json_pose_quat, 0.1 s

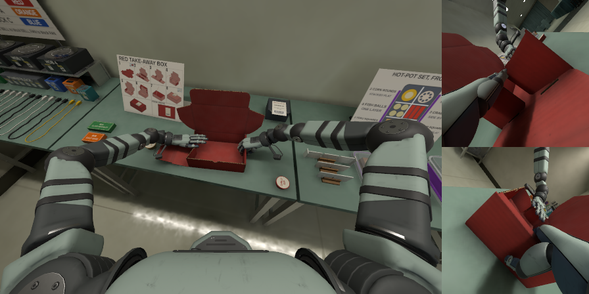R 512 -112 845, 2 18 -98, 13 98 18, 3, tips 13 34 102, 18 49 105, 3 50 104, -11 51 102. L 552 137 829, 6 -48 -88, -9 87 -48, 23, tips 41 -89 63, 22 -120 81, 4 -129 85, -15 -122 81. Base. Head 0 54. Camera 127 0 1431, 59 0 -81, 0 -100 0
{"right": {"position": [0.512, -0.112, 0.845], "rotation": [0.006, 0.064, 0.994, 0.090], "gripper": 0.003, "thumb": [0.013, 0.034, 0.102], "index": [0.018, 0.049, 0.105], "middle": [0.003, 0.050, 0.104], "ring": [-0.011, 0.051, 0.102]}, "left": {"position": [0.552, 0.137, 0.829], "rotation": [0.020, -0.051, 0.967, -0.247], "gripper": 0.023, "thumb": [0.041, -0.089, 0.063], "index": [0.022, -0.120, 0.081], "middle": [0.004, -0.129, 0.085], "ring": [-0.015, -0.122, 0.081]}, "base": [0.000, 0.000, 0.000], "head": [0.002, 0.942]}

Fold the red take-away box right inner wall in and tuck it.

{"right": {"position": [0.513, -0.113, 0.842], "rotation": [0.005, 0.068, 0.997, 0.042], "gripper": 0.000, "thumb": [0.017, 0.059, 0.089], "index": [0.016, 0.026, 0.092], "middle": [0.004, 0.038, 0.097], "ring": [-0.010, 0.045, 0.100]}, "left": {"position": [0.551, 0.138, 0.824], "rotation": [0.013, -0.054, 0.968, -0.243], "gripper": 0.024, "thumb": [0.041, -0.088, 0.063], "index": [0.023, -0.120, 0.081], "middle": [0.004, -0.129, 0.086], "ring": [-0.016, -0.120, 0.084]}, "base": [0.000, 0.000, 0.001]}
